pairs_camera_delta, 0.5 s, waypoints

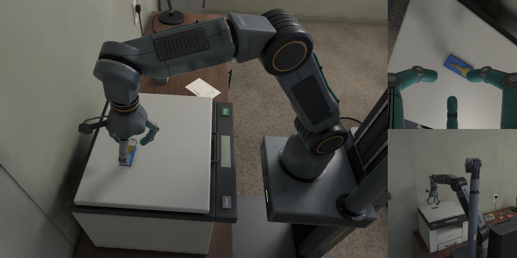R -159 47 718, -10 64 76, 4 -76 65, 51, tips 0 -34 135, 29 16 135, -29 16 135. Camera 960, 2 -64 -76

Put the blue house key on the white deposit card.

position x=-16 y=+35 z=+41 rotation rx=+0.0 ry=+4.8 rz=-0.4 grip=+1 thumb thumb_x=+0 thumb_y=+0 thumb_z=+0 index index_x=+0 index_y=+0 index_z=+0 middle middle_x=+0 middle_y=+0 middle_z=+0
